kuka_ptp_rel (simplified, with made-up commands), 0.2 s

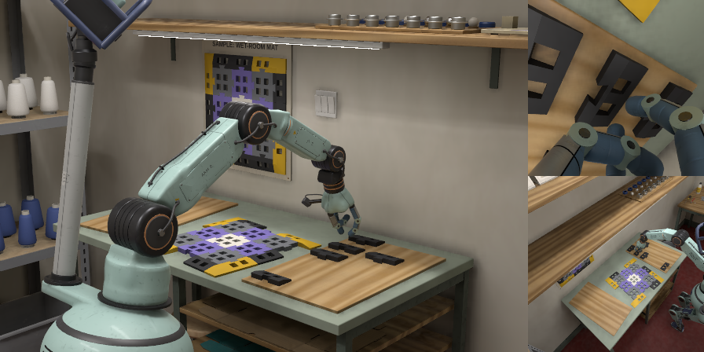R joints 2 42 66 1 42 -3, 682 -19 62, 32 0 -95, 95 1 32, 28, tips 0 28 103, 16 9 147, -17 9 146. Torso joints 195. Base. Camera -1078 -1336 749, 71 66 -23, 68 -73 0

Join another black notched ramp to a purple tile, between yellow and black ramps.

PTP_REL {A1 0.20, A2 0.89, A3 0.37, A4 -0.05, A5 -1.26, A6 0.32}
GRIP(28.8)
